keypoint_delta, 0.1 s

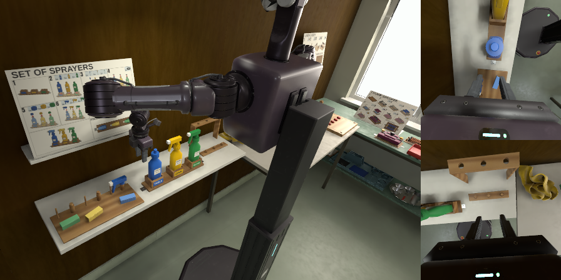R 191 638 1268, -13 98 13, 72 0 70, 40. L -213 691 898, 0 100 9, 70 6 -71, 38. Base. Camera 1691, 7 53 84, 99 -13 0

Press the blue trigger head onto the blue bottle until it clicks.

R500500500 L469534481492500497492499497 B500500500
